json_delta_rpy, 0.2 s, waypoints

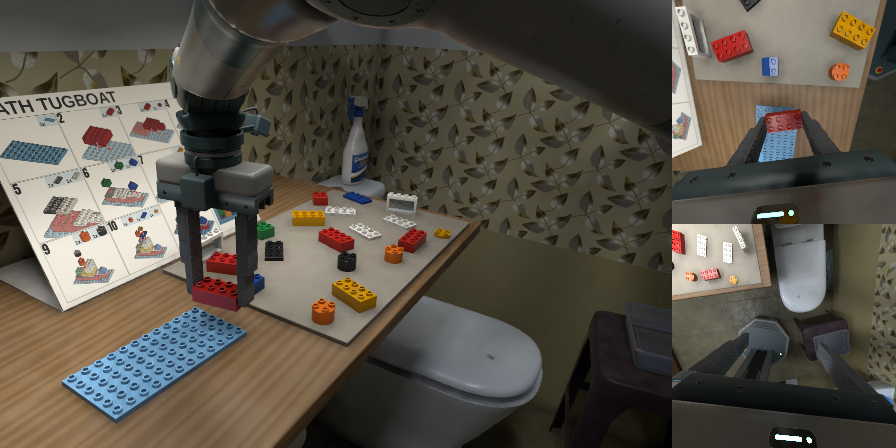R 406 -167 322, 0 0 -100, 0 -100 0, 128. L 527 544 64, 0 -1 -100, -89 -45 0, 62. Camera 32 829 385, 66 -65 -38, -68 -73 5

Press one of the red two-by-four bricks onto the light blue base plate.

{"right": {"position": {"x": 0.1, "y": -0.4, "z": -0.1}, "rotation": {"roll": 0.0, "pitch": -0.1, "yaw": 0.0}}, "left": {"position": {"x": -8.5, "y": 67.6, "z": -1.6}, "rotation": {"roll": 0.5, "pitch": 0.0, "yaw": -1.8}, "grip": 0.41}}
